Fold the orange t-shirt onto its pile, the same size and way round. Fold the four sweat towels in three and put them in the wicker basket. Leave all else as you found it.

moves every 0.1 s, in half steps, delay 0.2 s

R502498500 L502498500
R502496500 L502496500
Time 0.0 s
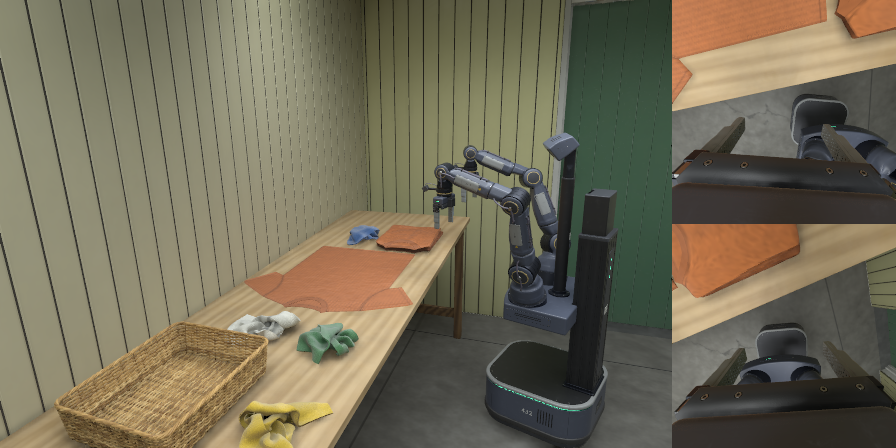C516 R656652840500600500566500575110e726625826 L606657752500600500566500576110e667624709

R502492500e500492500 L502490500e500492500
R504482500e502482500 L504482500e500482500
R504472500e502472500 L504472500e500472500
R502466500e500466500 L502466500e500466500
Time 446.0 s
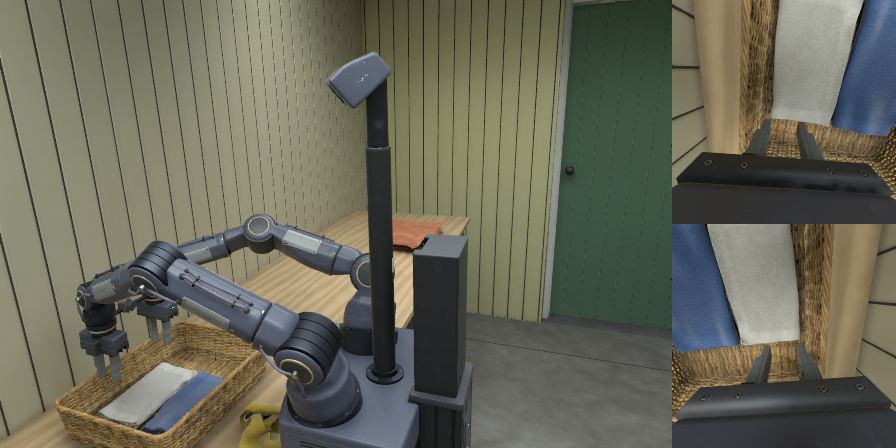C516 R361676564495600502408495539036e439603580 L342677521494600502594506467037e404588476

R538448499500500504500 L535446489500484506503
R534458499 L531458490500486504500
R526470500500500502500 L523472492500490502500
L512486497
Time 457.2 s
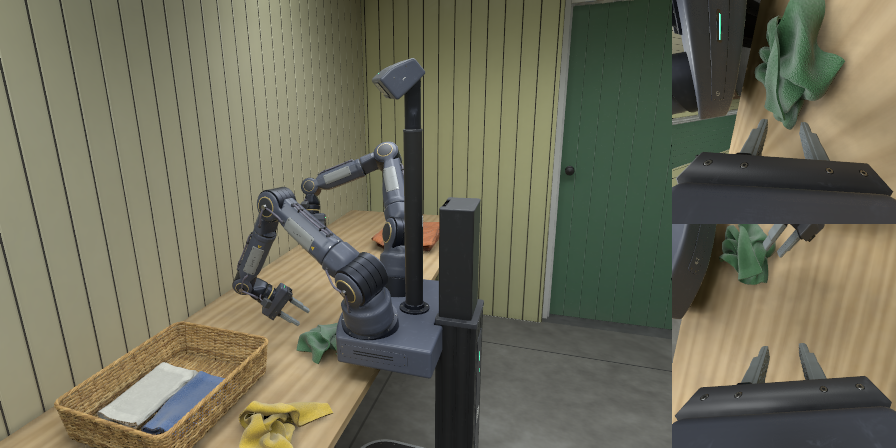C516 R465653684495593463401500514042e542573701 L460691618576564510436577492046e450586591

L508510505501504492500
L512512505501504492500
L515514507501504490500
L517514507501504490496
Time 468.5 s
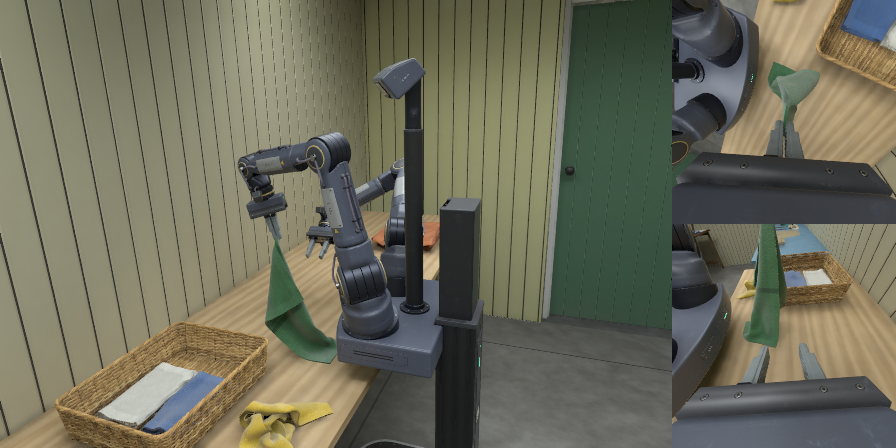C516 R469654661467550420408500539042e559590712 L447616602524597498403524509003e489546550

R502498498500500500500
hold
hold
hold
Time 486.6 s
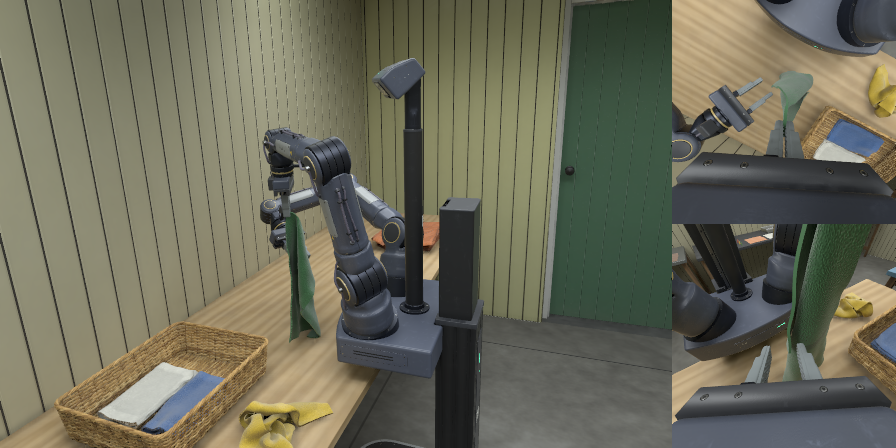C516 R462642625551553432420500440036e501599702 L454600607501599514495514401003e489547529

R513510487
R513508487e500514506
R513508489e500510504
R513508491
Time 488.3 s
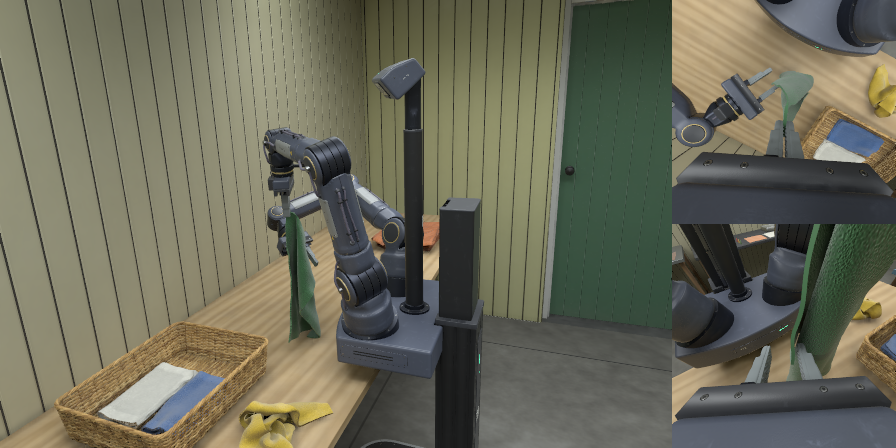C516 R469647620551553432420500440036e502600704 L454600607501599514495514401003e489547529

R498498496
R500498496
hold
hold
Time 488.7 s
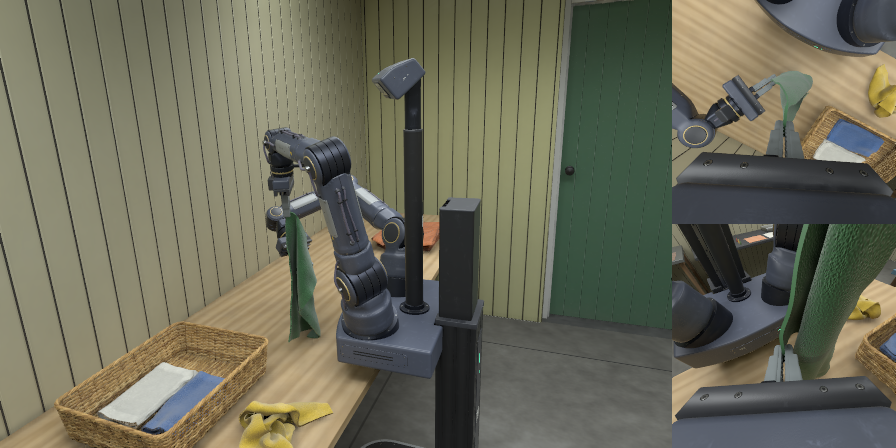C516 R468647620551553432420500440003e501601703 L454600607501599514495514401003e489547529

hold
hold
hold
hold
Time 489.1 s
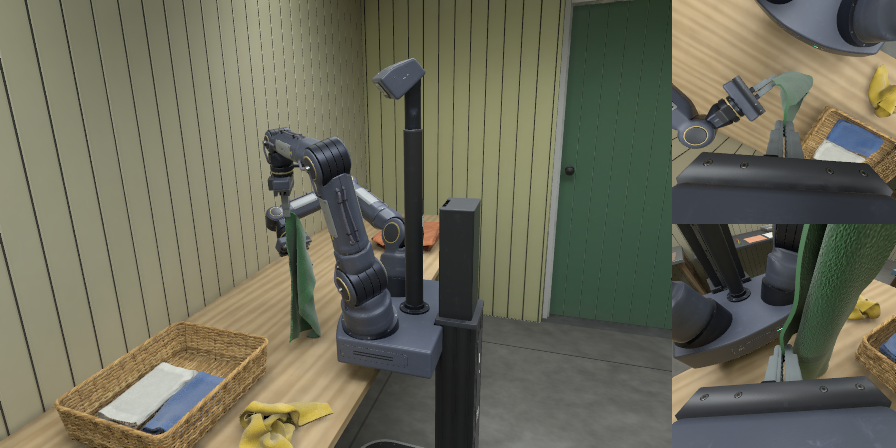C516 R468647619551553432420500440003e501601703 L454600607501599514495514401003e489547529

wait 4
R502498502500502502500 L500498498
R500494506502504502500 L500498498502498500500
R501490510504506502500 L500496498502494500500
R501488512504508502500 L498496498502492502500
R501488516504512504500 L496494498500492502500
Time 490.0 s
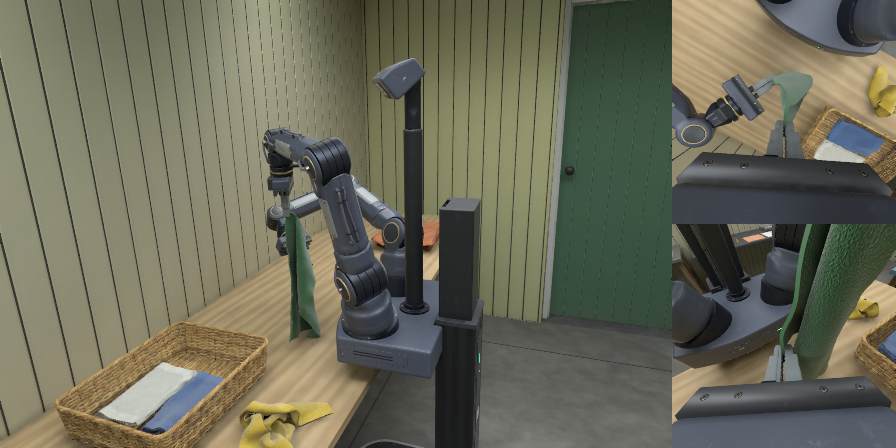C516 R468647620550554432419500441003e502600703 L454600607501599515496515401003e489547529

R499486520506514504500 L496494498500490500500
R498482522506514504500 L494494498502488500500
R496478524506516504500 L492494499502486500500
R494476527508520505500 L490494499502484500500
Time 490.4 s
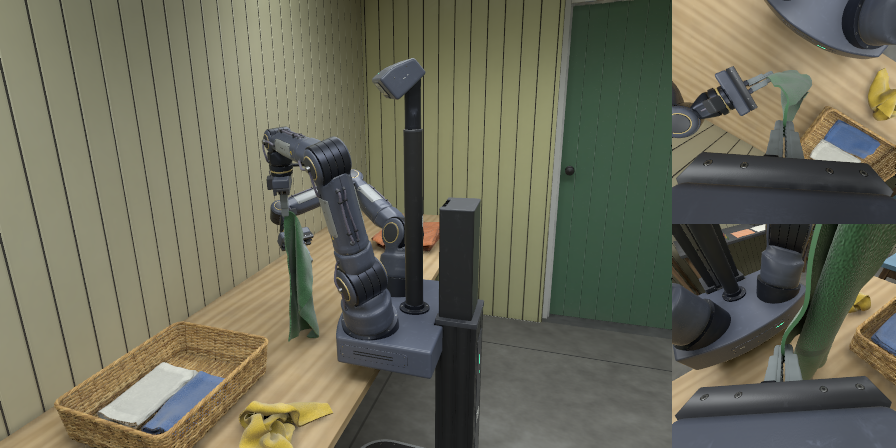C516 R467644624543557430415500447003e507596705 L453599607499599515502515401003e489547529

R494476527510520505500 L490494499502482500500
R492476527511520507500 L488494499504482502500
R490476525511520507500 L486492499504482502500
R490476523511520507500 L486494499504482502500
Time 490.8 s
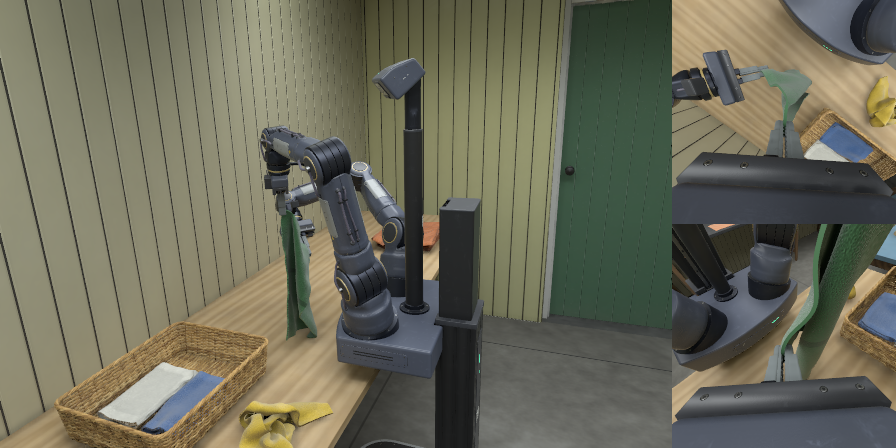C516 R466640629532563429409500458003e516589706 L450598607498599516513516402003e489547529

R488476521511520507500 L484494501504482502500
R486474521511520509500 L484494501504482502500
R486474523511518509500 L482494501504482502500
R486474523513520509500 L482496501504482502500
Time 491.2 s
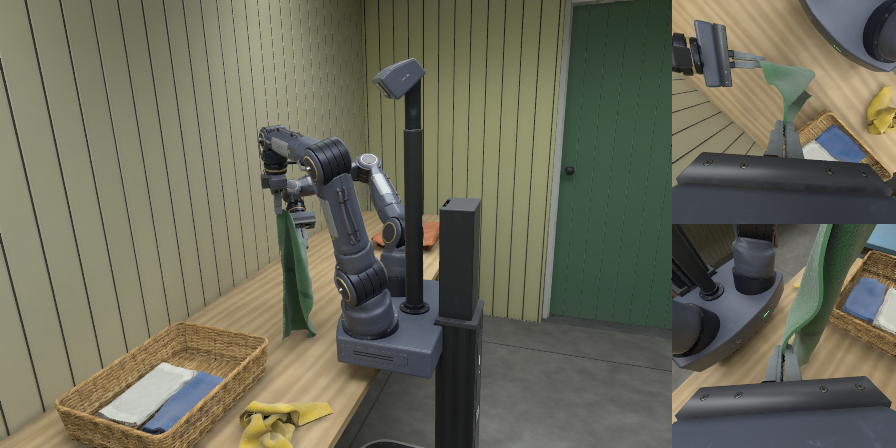C516 R463635635519569430404498472003e524582704 L447597607494598519525519405003e489547529

R486476521513520509500 L482496501504484502500
R484476521513520509500 L480496501504484504500
R484474523511518507500 L478494502504482504500
R482474521511518507500 L478494504504482502500
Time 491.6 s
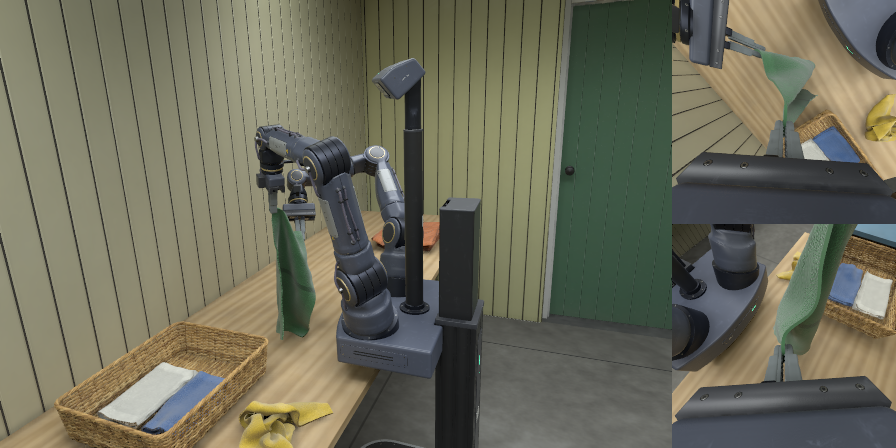C516 R460630639505576435401493485003e531575701 L443596608491598520536522409003e489547529

R480474522511520509500 L476494504504482502500
R479476520511520509500 L476496504504482502500
R479474520511520509500 L476496504506482504500
R477474520513518509500 L474496506506482504500
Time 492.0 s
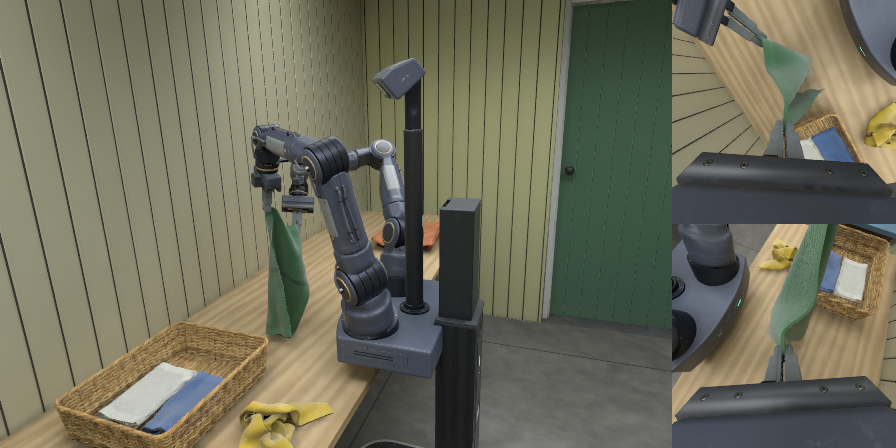C516 R456625644492581442401488498003e536569697 L438595609487597522547525415003e488547531

R475474518513518509500 L474496506504484502500
R475476518513518509500 L472498506504484502500e497498518
R473474518513518509500 L472498506504482504500
R473474518515518507500 L475498508504482504500
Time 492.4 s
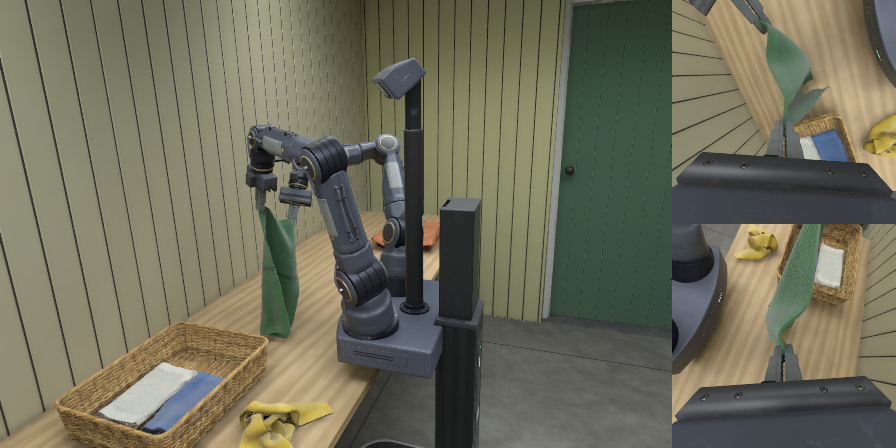C516 R451620649479584451402482510003e540564692 L432595610482596523557529423003e487547533

R471474518519516507500 L471498508504484506500
R469476518519514507500 L469498510504484506500
R465476521519514507500 L467498510506484506500
R466476523519514507500 L465500513507484508500
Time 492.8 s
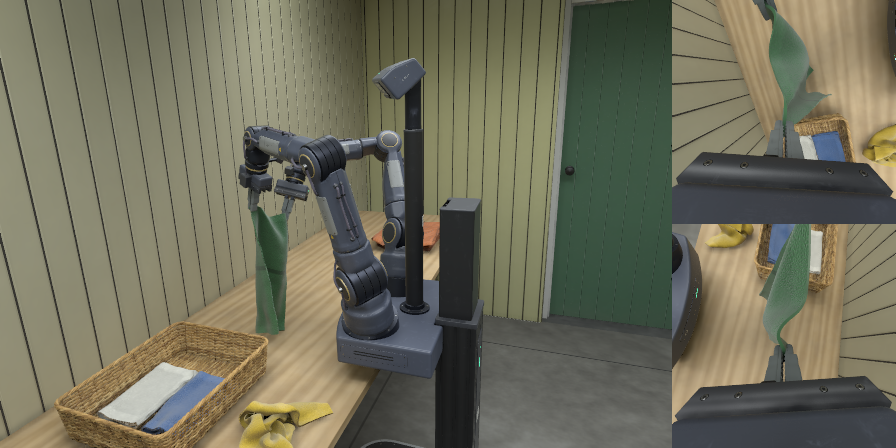C516 R445615653470588463405475520003e540561688 L426595612477595523565532431003e486547536

R464476523519514507500 L463500511505484508500
R465476521518514505500 L463500513504484506500
R465476521516514505500 L463500513504484506500
R465478519516514505500 L463502513504486506500
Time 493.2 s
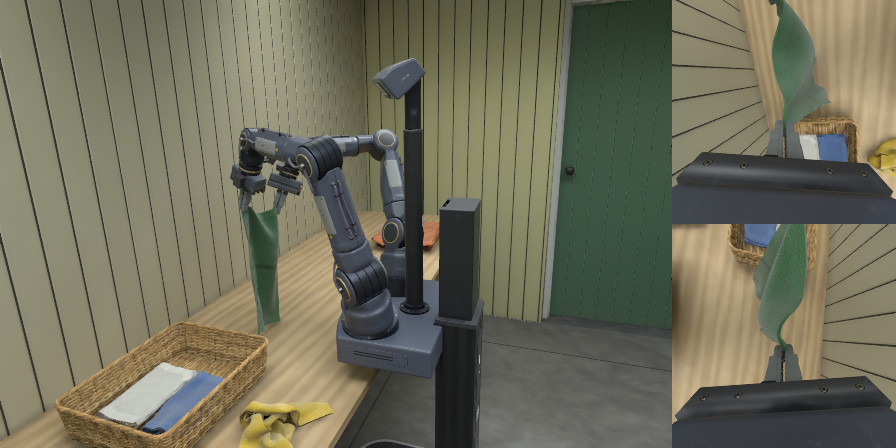C516 R437610658463590478408468525003e536559685 L418595615470593524571538440003e484547540

R465478519517512507500 L465500511504486506500
R467480518516512505500 L467502510504486506500
R469480518514510505500 L469500510504488506500
R469482516512510505500 L469502512504490506500
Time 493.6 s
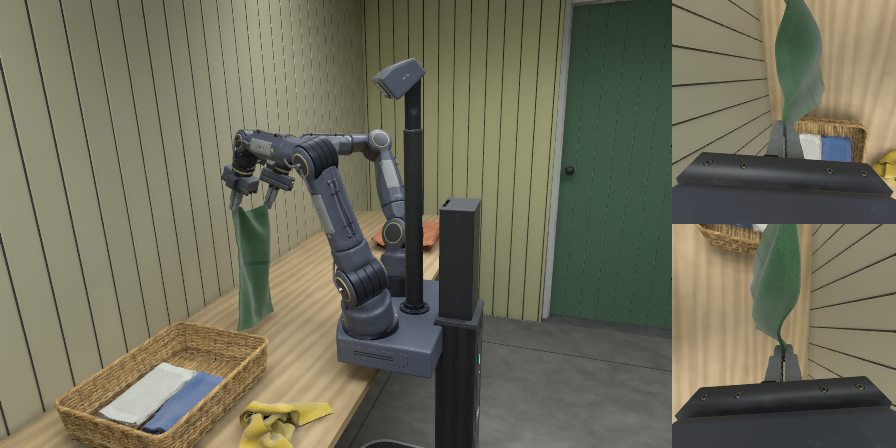C516 R429605662459591493412462529003e530559683 L410595618465591523575542449003e481548545

R471482516512510505500 L471500510504490506500
R473484514510508503500 L473502510502490504500
R477484514510508503500 L475500508502490504500
R479486512510508503500 L477502508502492504500
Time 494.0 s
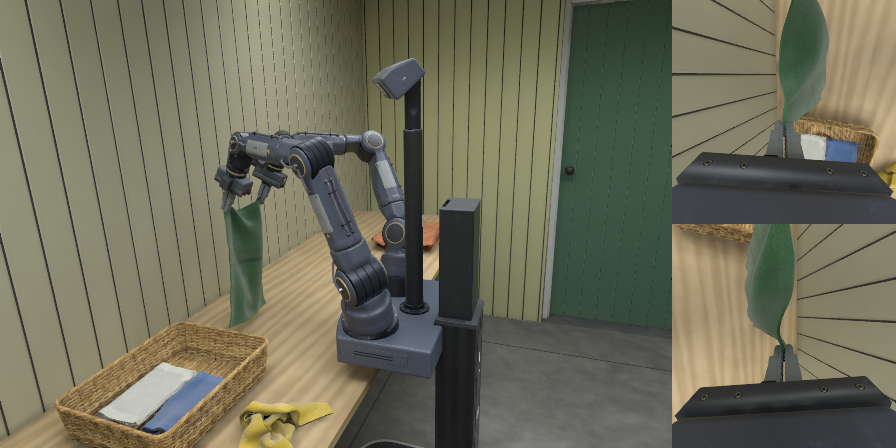C516 R423602666456590504415457532003e524560681 L403596621460589522577546456003e479549549

R481488509508506505500 L480500507502492504500
R482488507508506503500 L482500507502492504500
R485490509506506504500 L484500505502494504500
R486492507506504502500 L486500503502496502500
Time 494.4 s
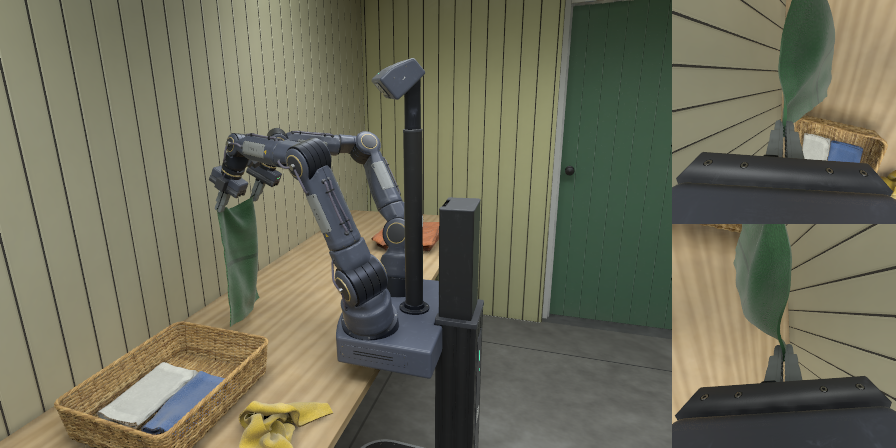C516 R418599669455588512418453533003e520560680 L398596623456588521579548462003e477550553

R488492507504504502500 L488500503502496502500
R490492503504502502500 L490500503
R494494502504502502500 L494498502500496502500
L498498500
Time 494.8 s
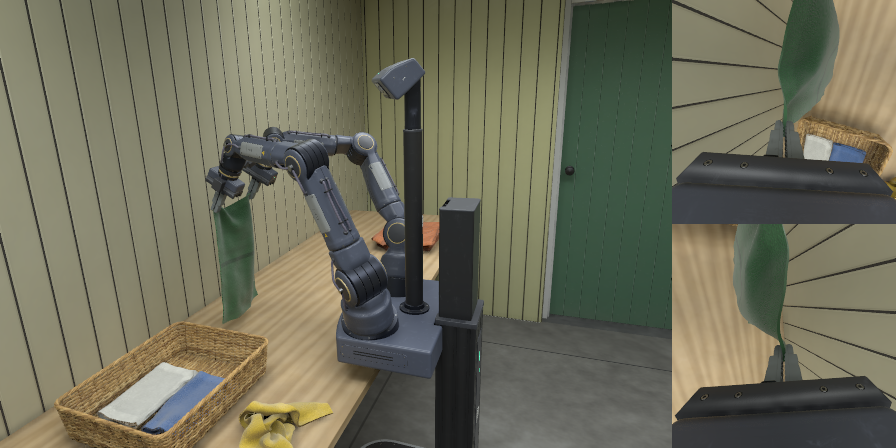C516 R414598671454587518420451534003e516561678 L395597624454587520579550465003e476551555

hold
hold
hold
hold
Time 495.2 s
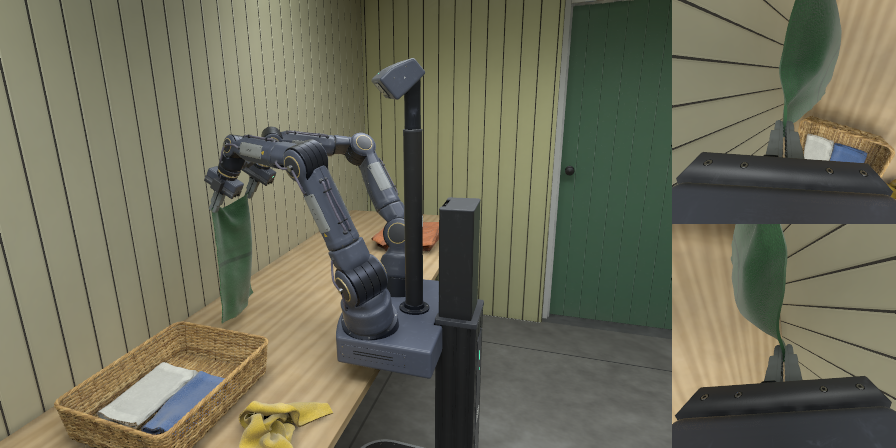C516 R413597671454587519420450533003e515561678 L393597625453586519579551466003e475551556

hold
L502498500
hold
hold
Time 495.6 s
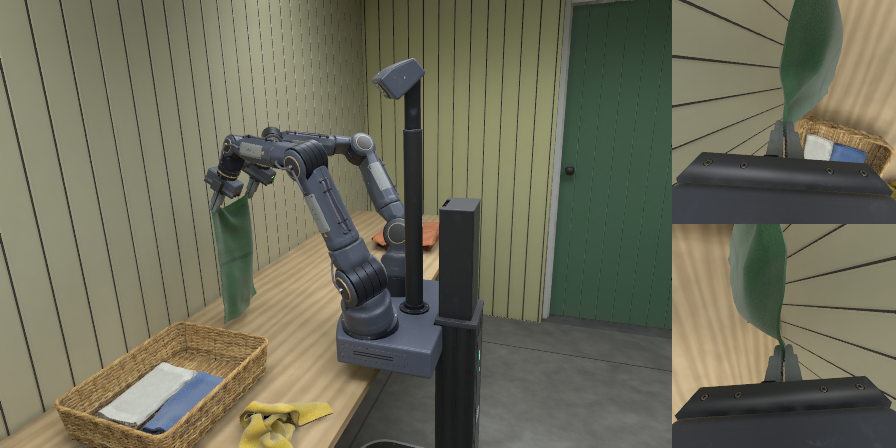C516 R413597671454587519420450533003e515561678 L393597624453586519579550466003e475551556

hold
hold
hold
hold
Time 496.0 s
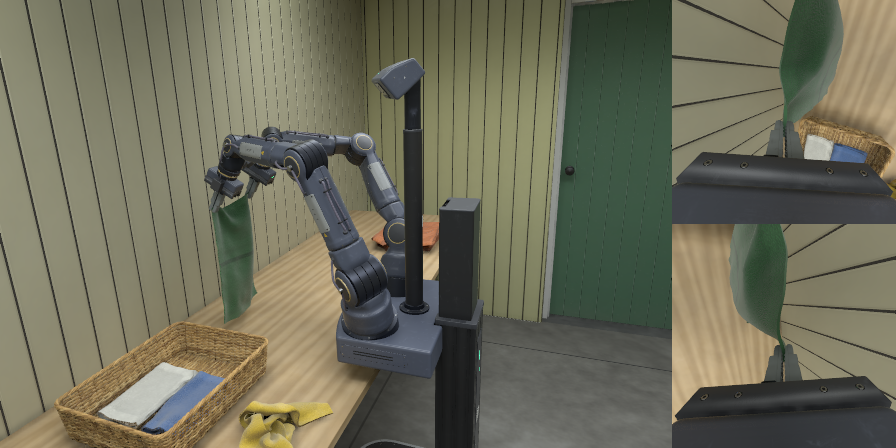C516 R413597671454587519420450533003e516561678 L393597625453586519579550466003e475551556

hold
hold
hold
hold
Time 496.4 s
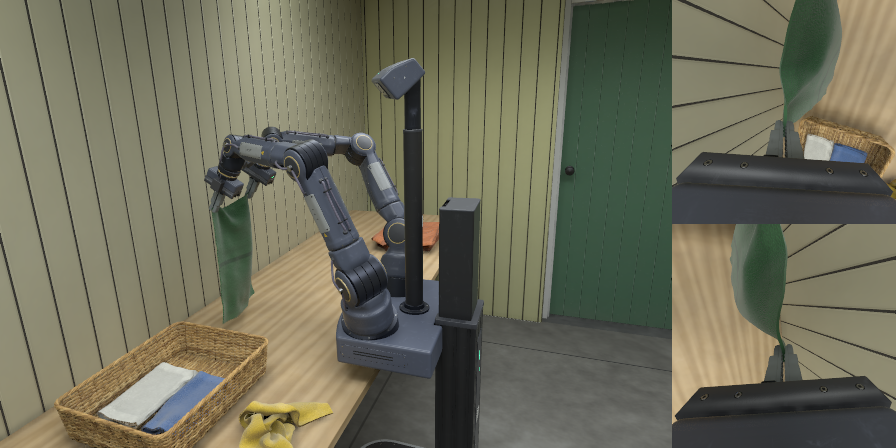C516 R413597671454587519420450533003e516561678 L393597625453586519579550466003e475551556

hold
R502504500 L502506498500500498500
R502512502498500500500 L502512498
R502520502498500498500 L502520496500500498500
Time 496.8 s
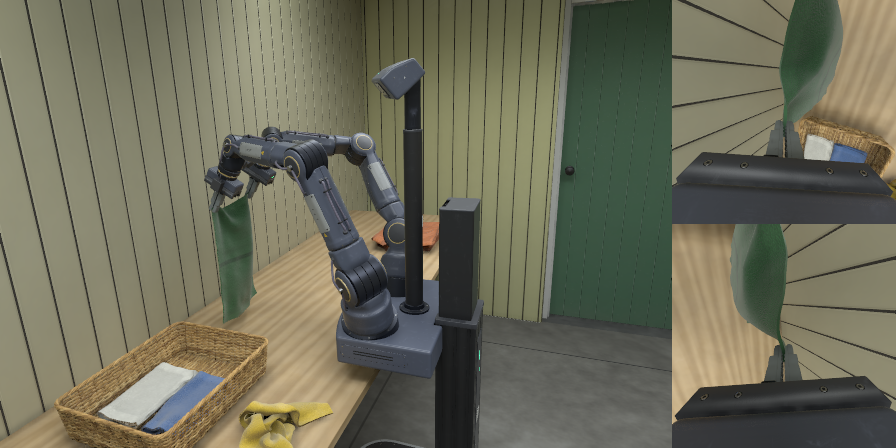C516 R413597671454587519420450533003e516561678 L393597625453586519579550466003e475551556

R502526502498500496500e493510513 L502526494500500496500
R504532502e491512513 L501530492500500494500
R504536504498500496500e493510511 L502536494498500494500
R506538502498500494500 L506538496498500494500
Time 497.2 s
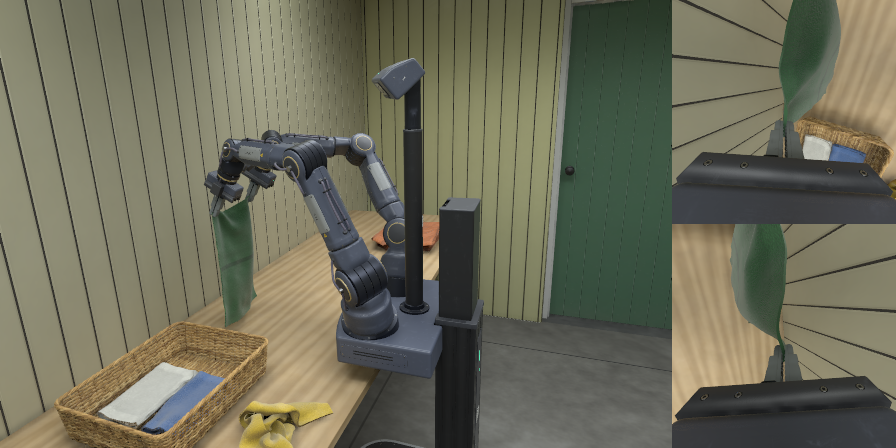C516 R413601672455588518419452534003e515562679 L393601624455587519581549466003e474551556

R510540497497500492500 L514540493497500492500
R519542491497500492500 L525540488497500490500
R533542486495500492500 L537540483495500490500
R545540481495502492500 L547540481495500490500
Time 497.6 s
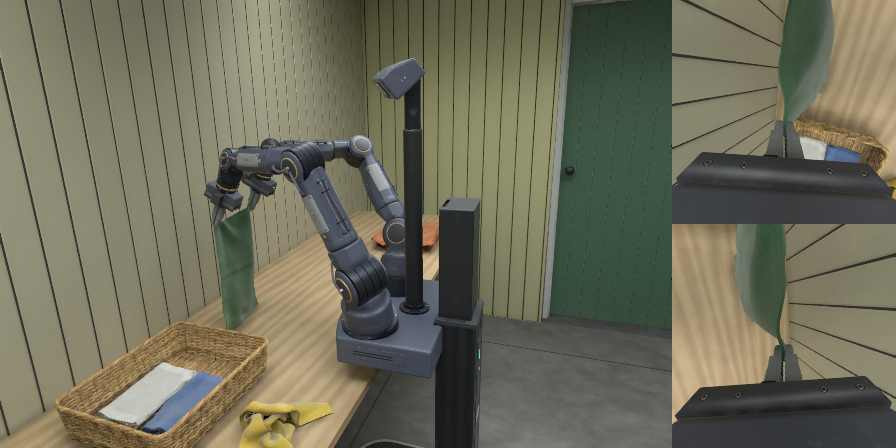C516 R414610672459590517417456535003e514563681 L394609623460590518583544465003e473552557

R551540478495500490500 L553540478495500490500
R551540478497500490500 L553540478497500490500
R549540478495500490500 L549540478497500490500
R547540481495500490500 L545542481495500490500
